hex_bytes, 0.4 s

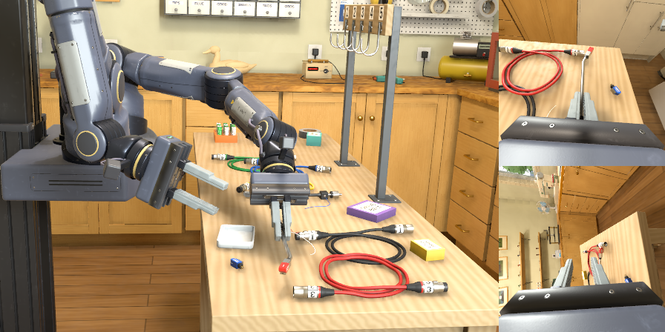R -47 293 948, 89 32 -32, -34 94 -1, 34. L 73 398 1070, 5 66 -75, -100 0 -7, 6. Base. Camera 1245, 1 25 97, 100 -3 0

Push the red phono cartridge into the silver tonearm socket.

800800800800800800B147008038D5800800800FFF800800800
